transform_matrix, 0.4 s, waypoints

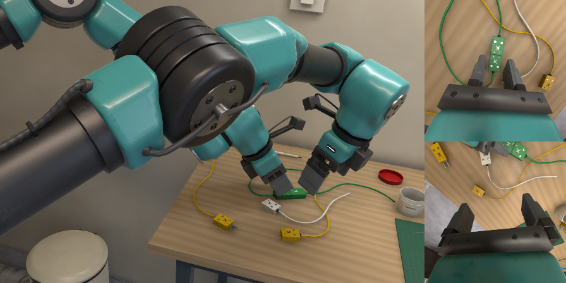R 809 -105 131, -5 29 -96, 98 20 1, 94. L 821 16 40, 55 -22 -81, -39 -92 -1, 36. Camera 247 -541 537, 50 73 -46, 84 -54 6
right matrix: -0.190 0.980 -0.052 0.809 0.937 0.197 0.287 -0.105 0.292 0.006 -0.956 0.131; gripper: 0.094
left matrix: 0.744 -0.386 0.546 0.821 -0.315 -0.922 -0.223 0.016 0.590 -0.006 -0.808 0.040; gripper: 0.036

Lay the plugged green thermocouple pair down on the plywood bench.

right matrix: -0.198 0.979 -0.053 0.809 0.936 0.205 0.288 -0.105 0.293 0.008 -0.956 0.131
left matrix: 0.748 -0.382 0.543 0.805 -0.313 -0.924 -0.219 0.045 0.585 -0.006 -0.811 0.104; gripper: 0.079
